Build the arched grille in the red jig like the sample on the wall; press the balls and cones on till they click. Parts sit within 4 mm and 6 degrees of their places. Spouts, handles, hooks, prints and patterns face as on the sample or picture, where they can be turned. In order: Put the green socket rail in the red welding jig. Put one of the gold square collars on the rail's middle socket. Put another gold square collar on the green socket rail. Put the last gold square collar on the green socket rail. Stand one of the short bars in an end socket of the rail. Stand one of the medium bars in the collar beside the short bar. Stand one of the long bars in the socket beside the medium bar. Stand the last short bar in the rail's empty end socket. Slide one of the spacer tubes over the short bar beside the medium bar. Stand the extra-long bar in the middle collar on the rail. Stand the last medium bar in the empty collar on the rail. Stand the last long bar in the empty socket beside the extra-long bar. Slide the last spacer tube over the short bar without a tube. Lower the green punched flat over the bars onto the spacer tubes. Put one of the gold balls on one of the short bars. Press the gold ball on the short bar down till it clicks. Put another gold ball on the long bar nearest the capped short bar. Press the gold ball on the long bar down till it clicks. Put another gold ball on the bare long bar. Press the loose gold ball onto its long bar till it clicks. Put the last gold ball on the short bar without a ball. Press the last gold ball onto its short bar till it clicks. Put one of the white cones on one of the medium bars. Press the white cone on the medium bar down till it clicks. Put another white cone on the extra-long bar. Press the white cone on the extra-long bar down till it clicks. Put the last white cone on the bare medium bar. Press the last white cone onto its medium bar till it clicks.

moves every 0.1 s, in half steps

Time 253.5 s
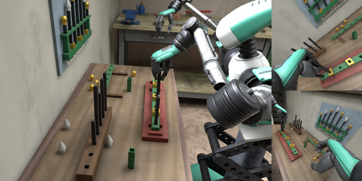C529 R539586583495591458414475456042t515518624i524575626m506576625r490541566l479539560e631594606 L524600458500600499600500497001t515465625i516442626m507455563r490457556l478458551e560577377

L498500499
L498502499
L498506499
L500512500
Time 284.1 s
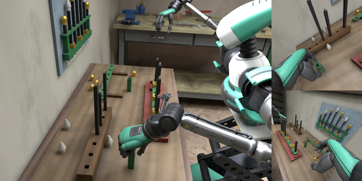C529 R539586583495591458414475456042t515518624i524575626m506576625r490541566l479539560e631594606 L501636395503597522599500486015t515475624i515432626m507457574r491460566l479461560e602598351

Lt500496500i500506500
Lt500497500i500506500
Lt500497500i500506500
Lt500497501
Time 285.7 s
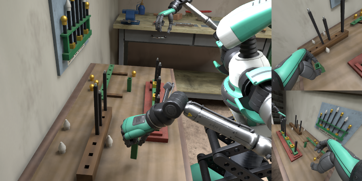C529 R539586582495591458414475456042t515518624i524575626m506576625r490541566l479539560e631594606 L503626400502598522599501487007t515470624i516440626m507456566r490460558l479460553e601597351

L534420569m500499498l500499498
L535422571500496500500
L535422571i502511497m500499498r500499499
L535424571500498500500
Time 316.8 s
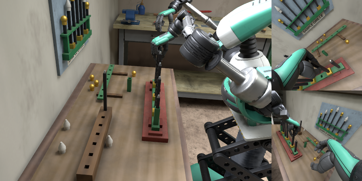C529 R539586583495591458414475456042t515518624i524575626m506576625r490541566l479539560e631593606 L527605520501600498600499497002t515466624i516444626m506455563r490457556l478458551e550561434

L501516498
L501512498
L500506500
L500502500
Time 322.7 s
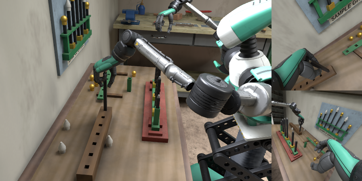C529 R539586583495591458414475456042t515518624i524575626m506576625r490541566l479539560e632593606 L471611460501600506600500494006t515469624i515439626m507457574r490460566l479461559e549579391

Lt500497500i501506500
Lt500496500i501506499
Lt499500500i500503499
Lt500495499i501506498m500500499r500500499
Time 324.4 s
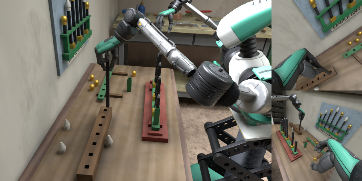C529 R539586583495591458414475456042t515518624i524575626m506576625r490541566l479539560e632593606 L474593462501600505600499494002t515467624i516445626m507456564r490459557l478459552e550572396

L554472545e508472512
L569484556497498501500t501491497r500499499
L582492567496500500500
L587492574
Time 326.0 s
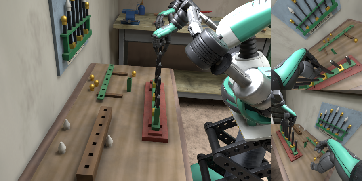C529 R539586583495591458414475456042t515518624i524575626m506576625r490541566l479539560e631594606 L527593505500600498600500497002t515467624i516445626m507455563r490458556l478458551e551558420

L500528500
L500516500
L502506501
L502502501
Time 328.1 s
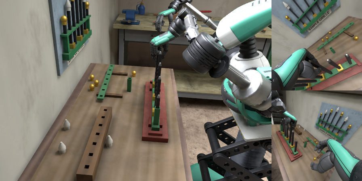C529 R539586583495591458414475456042t515518624i524575626m506576625r490541566l479539560e631594606 L525600505500600498600500497002t516467624i516444626m507455563r490457556l478458551e550560420

hold
hold
hold
R491506487502496501500t500504500i500495499m500495500 L502504496502500501500
R479516470505488503500 L503510493504502502500
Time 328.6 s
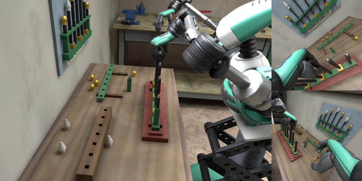C529 R538587581496591459415475454038t515519624i524573625m506573625r490541566l479539560e631594606 L525601504500600499600500497002t516467624i516444626m507455563r490457556l478458551e550560419

R460530444509478504500t500504500i500496500 L503516488506502501500
R446540426513472506500i499500500m500499500 L504516486508502502500
R439546417515468505500t500506499i499498500m500498499r500500498l500500498 L503516488508500502500
R439548414517466506500t500499500i499500500m501500500r500499500l501500500 L502514490506500501500t501493498i501507498
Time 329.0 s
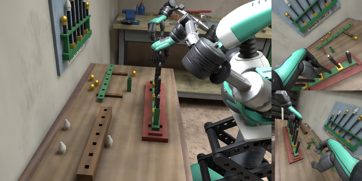C529 R527595567501594467427478436031t515524624i523570625m506570625r490540565l479539559e619595607 L526604502499600504600501496002t515467624i516444626m507455563r490457556l478458551e549563414

R439548414516466508500t500503500i500498500m500498500r500500499l500500499 L502508496t500498499i500502499
R439548414516468508500t500499501i501500501m500500501r500500501l500500501e406510483 L501504498t500501500i500499500
R439548414515468507500t500503500i501499500m500499500e404508475 Lt500501500i500499500
R439546412516466508500t500499500i500501500m500501500e401510467 Lt500502500i500498500
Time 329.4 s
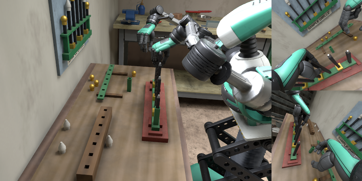C529 R514606550503598478445484418029t515525624i524570625m506569625r490540566l479539559e599598604 L526605502499600505600501496004t515468624i516443626m507455563r490457556l478458551e549563413

R439550414516466508500t500499500e402514459 Lt500502500i499498500
R439550414516468508500i500501500e404512451 L500496500t500506500i499492500m500500502r500501501l500501501
R439554417515468505500e409508444 L500480500i499491499r500500503l500500503
R445558419515468505500 L503464499t500503500m500501507r500502505l500501504
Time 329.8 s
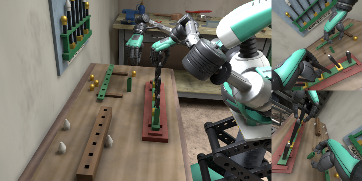C529 R501617533503600491467492406032t515524624i524571625m506570625r490540566l479539559e579600595 L526603502499600505600501496013t515474624i515435625m507455565r490457558l478459553e549563413

R454560432515468507500 L503442499t500499500i500497500m500501504r500501503l501503504
R465558448514472509500 L502426501t500499500m500503505r500503504l501502504
R482548472508480506500 L501420498502502501500m500501504r500502504l501501504e518470504
R494532489504490502500 L503420495502504501500
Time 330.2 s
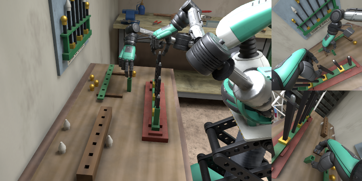C529 R495628524500600499484499401032t515524624i524571625m506570625r490540566l479539559e567603585 L526589501499600505600501495012t515473624i515433626m507458571r490461564l479461558e551559414

R500516500502498501500 L503426470505508503500r500500502
L503438442509512504500m499499502r500499502l500500501
L503456409512516503500
L502474391510516502500e528532383
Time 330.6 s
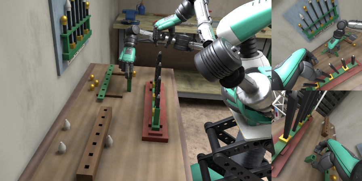C529 R495629524500600499484499401032t515524624i524571625m506570625r490540566l479539559e567603585 L526577489497599512599504487013t515473624i515433626m506457573r490460566l479461559e554559402

L502490382510516502500m500499501
L504498383509516504500
L504506383509516504500
L504510383510516502500
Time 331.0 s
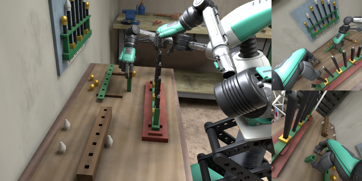C529 R495629524500600499484499401032t515524624i524571625m506570625r490540566l479539559e567603585 L527578465496598519597509476013t515473624i515433626m506456574r490460566l479461560e563570377

L504514383510516502500e582568404
L504514383510516502500e595564414
L504514383510516502500
L503514384510516502500
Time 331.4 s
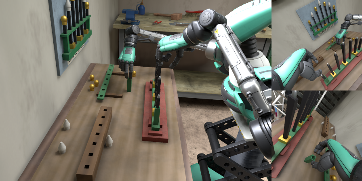C529 R495629524500600499484499401032t515524624i524571625m506570625r490540566l479539559e567603585 L527580441497596528593513466013t515473624i515433626m506456574r490460566l479461560e581584359

L501516384510514502500
L502514382509516504500
L504514383509516504500
L503514384509516504500
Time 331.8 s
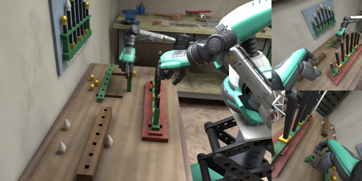C529 R495629524500600499484499401032t515524624i524571625m506570625r490540566l479539559e567603585 L527583418497594535589519457013t515473624i515433626m506456574r490460566l479461560e602593351

L503514384510516502500
L502514386510516502500e546518497
L502512395508514502500e527516499
L501510408505512503500
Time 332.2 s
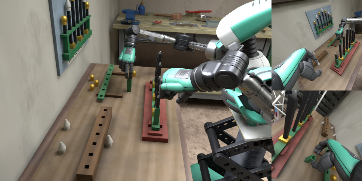C529 R495629524500600499484499401032t515524624i524571625m506570625r490540566l479539559e567603585 L527586396499591542583524450013t515473624i515433626m506456574r490460566l479461560e613597350

L502508435504510502500
L502506459502506501500
L501502483
L500500496500502500500
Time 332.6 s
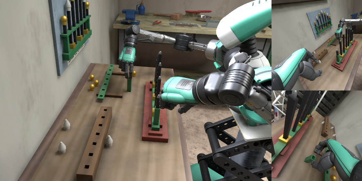C529 R495629524500600499484499401032t515524624i524571625m506570625r490540566l479539559e567603585 L527587388500590543581525448013t515473624i515433626m506456574r490460566l479461560e614598350

hold
hold
hold
hold
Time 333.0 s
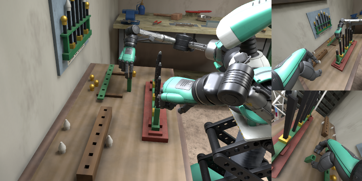C529 R495629524500600499484499401032t515524624i524571625m506570625r490540566l479539559e567603585 L527587388500590543581525447013t515473624i515433626m506456574r490460566l479461560e614598350

R500510500500498500500
R500522500500496500500
R500526500
R500522500t500502500i500497500m500498500
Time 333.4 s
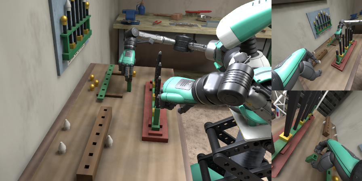C529 R495633524500600499486499401031t515524624i524571625m506570625r490540566l479539559e567605585 L527587388500590543581525447013t515473624i515433626m506456574r490460566l479461560e614598350

R500516500t500505500i500495500m500495500
R500510500i500495500
Rt500504500i500495500m500495500
Rt500504500i500495500m500495500
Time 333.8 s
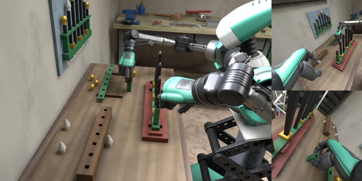C529 R495635524500600499486499401021t515529624i524564625m506565625r490540566l479539559e568606585 L527587388500590543581525447013t515473624i515433626m506456574r490460566l479461560e614598350

Rt500504500i500495500m500495500
Rt500504500i500495500m500495500
Rt500501500i500499500m500499500
Rt501506498i499497499m500498499r500500499l500500499
Rt501511497i499496498m500496498r500500497l500500497
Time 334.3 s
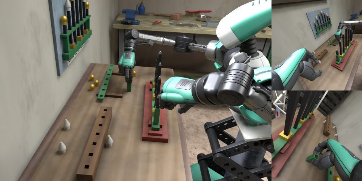C529 R495635524500600499486499401017t515529625i524562626m507562626r490540566l479539559e568606585 L527587388500590543581525447013t515473624i515433626m506456574r490460566l479461560e614598350

Rt501514496i499494498m499495497l501500497
Rt501512496r500500497
Rt501513496i499493498m499494497r500500497l501501498
R500496500m500494498l501501498
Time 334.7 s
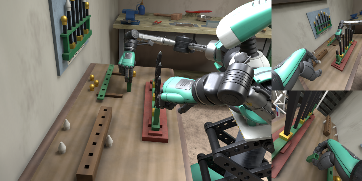C529 R495635524500600499486499401015t515531624i524562625m506562625r490540562l479539556e568606585 L527587388500590543581525447013t515473624i515433626m506456574r490460566l479461560e614598350

R502482501t501512497r500500497l500500498
R502462501t501511497r500500497l500500498
R506430501500498500500i499494498l500500498e495468497
R516406503500496500500r500501497l500501498e496460498
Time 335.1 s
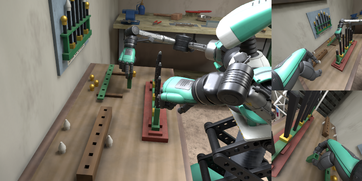C529 R495628525501600499486499401015t515531624i524561625m506561625r491540559l479540553e567603585 L527587388500590543581525447013t515473624i515433626m506456574r490460566l479461560e613598350

R535398505500494500500m500495498e507462508
R555408510t501511497l500501499e517472517
R568414516500496500500r499501499l500501499e528474526
R573416519500496500500e531472528
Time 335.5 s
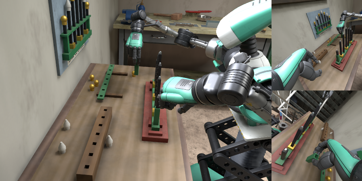C529 R505609526500600499489499401015t515531624i524561625m507561625r490541557l479541552e570596588 L527587388500590543581525447013t515473624i515433626m506456574r490460566l479461560e614597350

R576416518500496500500e528474524
R576418518501496498500r500502499e527476522
R574422517501496498500e526476519
R568432516499496497500e524478515
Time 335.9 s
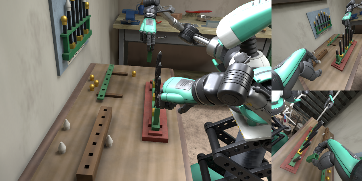C529 R520593530500600500492500400015t515531624i524561625m507561625r490543556l478541551e576591593 L527587388500590543581525447013t515473624i515433626m506456574r490460566l479461560e614598350

R554452512498496499500
R540474510500496500500
R522498504
R508512502
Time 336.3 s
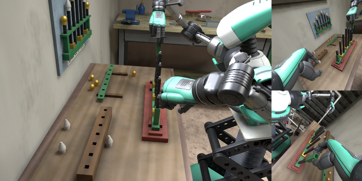C529 R529586532499600500495500400015t515531624i524561625m507561625r490543556l478541551e580590595 L527587388500590543581525447013t515473624i515433626m506456574r490460566l479461560e614597350

R500514500
R500508500
hold
hold
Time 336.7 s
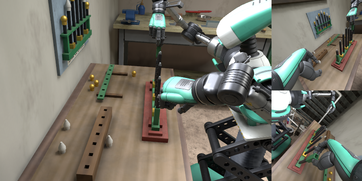C529 R529589532500600500495500400015t515531624i524561625m507561625r490543556l478541551e581591596 L527587388500590543581525447013t515473624i515433626m506456574r490460566l479461560e614597350

hold
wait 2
R500502500
R499506497
R501514498
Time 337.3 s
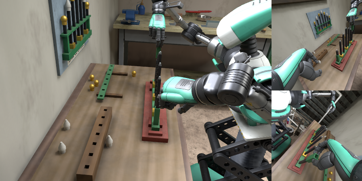C529 R529590531500600500495500400015t515531624i524561625m507561625r490543556l478541551e581591596 L527587388500590543581525447013t515473624i515433626m506456574r490460566l479461560e614597350

R500520500
R500520500
R500518500
hold
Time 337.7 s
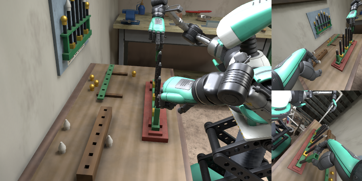C529 R529594532500600500495500400015t515531624i524561625m507561625r490543556l478541551e582593597 L527587388500590543581525447013t515473624i515433626m506456574r490460566l479461560e614597350

hold
hold
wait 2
R502512501
R502530501
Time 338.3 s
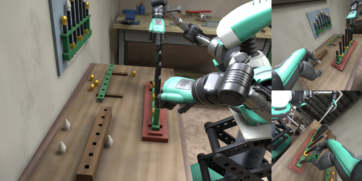C529 R529595531500600500495500400015t515531624i524561625m507561625r490543556l478541551e582593597 L527587388500590543581525447013t515473624i515433626m506456574r490460566l479461560e614597350

R501548503498500499500
R501558503
R500564500
R500564500e525514514
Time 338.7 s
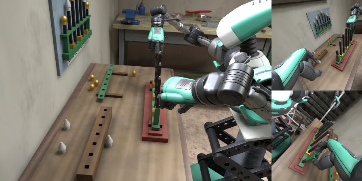C529 R529606532500600499495499400015t515531624i524561625m507561625r490543556l478541551e586598599 L527587388500590543581525447013t515473624i515433626m506456574r490460566l479461560e614597350

R502564501
R502560501
R502550501
R500538500
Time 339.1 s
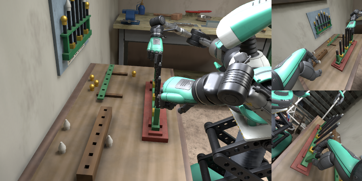C529 R529619532500600499495499400015t515531624i524561625m507561625r490543556l478541551e591600601 L527587388500590543581525447013t515473624i515433626m506456574r490460566l479461560e614598350

R500526500
R500516500
hold
R502502501
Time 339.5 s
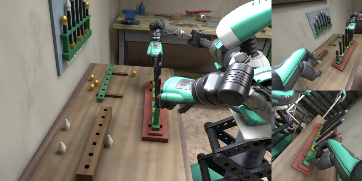C529 R529623532500600499494499400015t515531624i524561625m507561625r490543556l478541551e592601602 L527587388500590543581525447013t515473624i515433626m506456574r490460566l479461560e614598350

hold
hold
R500500500
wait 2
Lt500501500i500498500m500500501
Lt500509502i500489502m499499510
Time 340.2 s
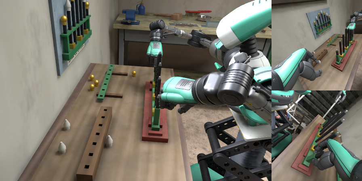C529 R529623532500600499494499400015t515531624i524561625m507561625r490543556l478541551e592601602 L527587388500590543581525447014t515473624i515432626m506456575r490460566l479461560e614598350

Lt500523503i501476502m499491532
Lt500531500i504468499m498463547
Lt500530497i507474497m500441539
Li506484497m501447519
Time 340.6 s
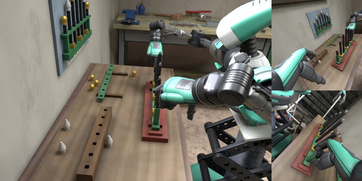C529 R529623532500600499494499400015t515531624i524561625m507561625r490543556l478541551e592601602 L527587388500590543581525447086t515506625i521398625m505412625r490460566l479461560e614598350

Li505493498m502473502
Lm501490499
hold
Li500498499
hold
Li500497499
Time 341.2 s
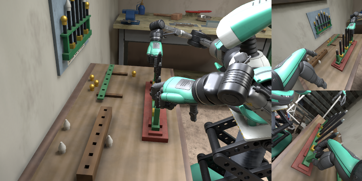C529 R529623532500600499494499400015t515531624i524561625m507561625r490543556l478541551e592601602 L527587388500590543581525447096t515512623i523398626m506394625r490460566l479461560e614598350

Rt501508498i500496499m499496499 L498500504t500492501i500501500m500504500
R500502500t500502500i500499500m500499500 L491506515498498499500t500487501i500507500m500509500
Rt500499500i500501500m500501500 L480512533496494498500t500485501i500510500m500512500
Rt500499500i500501500m500501500 L467522557496492498500t500487500m500512500
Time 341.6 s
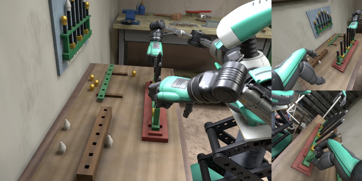C529 R529623532500600499494499400018t515529624i524562625m506562625r490543556l478541551e592601602 L524589392500591542583524449078t515498624i523407626m506404625r490460566l479461560e613597350

Rt500498500i500502500m500502500 L453530577495488497500t500487500i501508499m500512500
Rt500498500i500503500m500503500 L445536589493488497500t500486500i500511500m500512500
R500498500t500494500i500507500m500507500r500499502l500499502 L444536591493486497500t500492500i500512500m500512500
R500482500t500495500r500498504l500499503 L446536592493486497500t500495500i500512500m500511500
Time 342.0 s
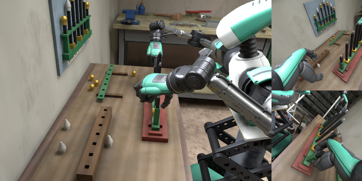C529 R529623532500600499494499400027t515525624i524567625m506567625r490543557l478541552e592601602 L514596410499593537587519455051t515485624i523419626m506419625r490460566l479461560e605595351

R500462500r500497505 L446536592495486497500t500497500i500505500m500505500
R500440500m500502500r500499506l501499505 L444536593495488497500i500504500m500504500
R502430501r500500504 L444536593493486497500t500499500m500501500
R500426500498504499500r500501503l500500503e484476492 L444536593493486497500t500495499i500505499m500504499r500500498l500500498e417486527
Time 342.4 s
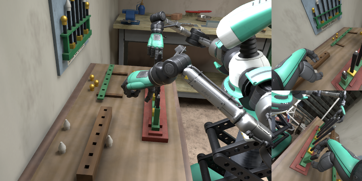C529 R529611532500600499494499400031t515523624i524570625m506570625r490541563l479540557e589599601 L503604429499594533592514462043t515482624i524424626m506424625r490460566l479461559e589594354

R496432503498510499500r500500502l500500502 L444536593494486499500t500499500i500501500m500501500r499500500l501500500
R484450515498522499500r500500502 L443534590494486499500r500500501
R470472530499532497500t500497500i500503500m500503500 L444536593493486497500r500500501l500500501
R450496550497538496500t500495500i500506500m500505500r500499501l500500501 L442536592493486497500m500499500
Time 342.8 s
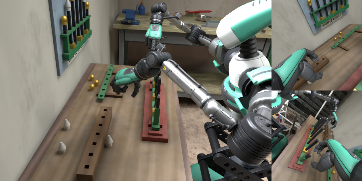C529 R525602536501600498478498403034t515522624i524571625m506572625r490541565l478540559e588596600 L492611448499596528595510470041t515481624i524425626m506425625r490460566l479461559e571591363

R439512560497538496500 L442536592493486497500e415488569
R435522564498538499500 L442536592493486497500e421486576
R435526564498538499500 L443534590492486498500e427488581
R437530564498538499500 L444538591492486498500e429496591
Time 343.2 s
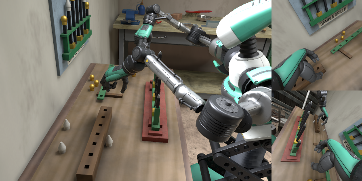C529 R511606549502600495452496412042t514518624i524576626m506575625r490540566l478540559e589596601 L480619466499597523597506478042t515481624i524425626m506425625r490460566l478461560e555589379

R437532564499538497500l501499500 L443540590493486497500e438494595
R436532563498538499500 L443542590495486497500e444500602
R436532561498538499500 L443542588494486499500e453500606
R438534562498540499500 L446548587492486498500e458512615
